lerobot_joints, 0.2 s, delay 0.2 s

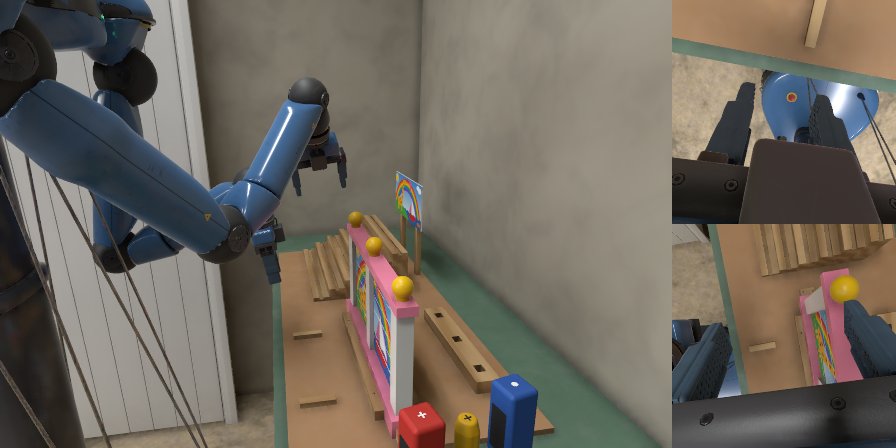R joints -45 39 99 16 -111 143, 457 246 380, 12 48 -87, 99 -1 13, 94. L joints 4 -18 137 0 -110 -4, 336 235 174, 16 1 -99, 0 -100 -1, 48. Torso joints 742. Base. Camera 358 -724 581, 13 95 -29, 99 -14 -3
{"right_j1.pos": -45.4, "right_j2.pos": 38.7, "right_j3.pos": 98.6, "right_j4.pos": 15.6, "right_j5.pos": -110.7, "right_j6.pos": 143.4, "right_grip.pos": 99, "left_j1.pos": 4.2, "left_j2.pos": -17.7, "left_j3.pos": 137.4, "left_j4.pos": -0.1, "left_j5.pos": -110.3, "left_j6.pos": -4.1, "left_grip.pos": 51, "t1.pos": 741.6, "forward.pos": 0.0, "left.pos": 0.0, "turn_left.pos": 0.0}

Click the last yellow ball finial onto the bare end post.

{"done": true}
